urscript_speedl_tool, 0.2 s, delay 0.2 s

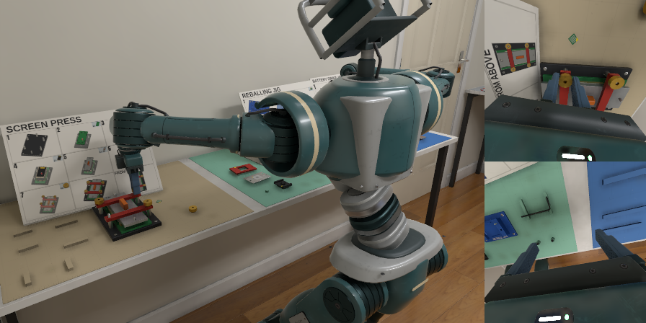R 399 425 1412, 0 100 -1, 82 1 57, 110. L -339 501 1038, 0 100 0, 43 0 -90, 24. Base. Camera 564, -1 37 93, 100 2 0

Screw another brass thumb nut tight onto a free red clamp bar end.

speedl(in_tool([0.000, 0.000, 0.000, 0.00, 0.00, 0.00]), a=5) # right
rq_move(0) # right
speedl(in_tool([0.000, 0.000, 0.000, 0.00, 0.01, 2.13]), a=5) # left
rq_move(212) # left
set_base([0.000, 0.000, 0.00])
